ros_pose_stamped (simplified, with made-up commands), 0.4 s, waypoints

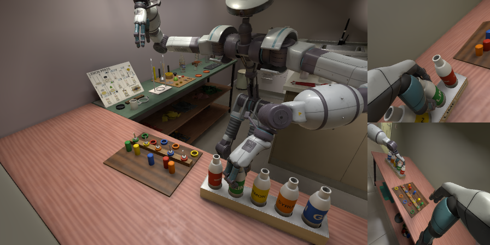R 538 -364 516, 0 0 -100, 74 68 0, 119, tips 21 -14 152, 30 130 154, 6 130 155. L 676 412 139, 0 0 -100, -100 7 0, 44, tips 22 -26 153, 33 -91 155, 8 -89 154. Base. Camera 1130 661 677, -55 -66 -52, -75 66 -4
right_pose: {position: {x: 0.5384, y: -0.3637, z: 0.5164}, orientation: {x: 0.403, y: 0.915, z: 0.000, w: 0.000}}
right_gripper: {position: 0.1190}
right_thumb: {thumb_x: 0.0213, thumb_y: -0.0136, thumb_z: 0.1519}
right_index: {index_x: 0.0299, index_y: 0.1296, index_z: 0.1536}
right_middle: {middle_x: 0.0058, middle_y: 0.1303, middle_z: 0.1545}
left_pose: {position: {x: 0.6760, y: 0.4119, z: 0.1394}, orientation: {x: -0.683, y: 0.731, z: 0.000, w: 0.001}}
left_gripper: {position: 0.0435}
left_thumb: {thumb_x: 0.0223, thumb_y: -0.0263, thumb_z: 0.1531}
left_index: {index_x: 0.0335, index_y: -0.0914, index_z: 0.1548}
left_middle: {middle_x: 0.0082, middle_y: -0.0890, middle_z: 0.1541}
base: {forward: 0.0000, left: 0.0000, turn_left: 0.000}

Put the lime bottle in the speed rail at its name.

right_pose: {position: {x: 0.5385, y: -0.3636, z: 0.5161}, orientation: {x: 0.403, y: 0.915, z: 0.000, w: 0.000}}
right_thumb: {thumb_x: 0.0212, thumb_y: -0.0135, thumb_z: 0.1519}
right_index: {index_x: 0.0300, index_y: 0.1295, index_z: 0.1536}
left_pose: {position: {x: 0.6760, y: 0.4119, z: 0.1384}, orientation: {x: -0.682, y: 0.731, z: 0.000, w: 0.001}}
left_gripper: {position: 0.0308}
left_thumb: {thumb_x: 0.0222, thumb_y: -0.0253, thumb_z: 0.1531}
left_index: {index_x: 0.0334, index_y: -0.0925, index_z: 0.1548}
left_middle: {middle_x: 0.0083, middle_y: -0.0901, middle_z: 0.1542}
base: {forward: 0.0001, left: 0.0000, turn_left: 0.000}
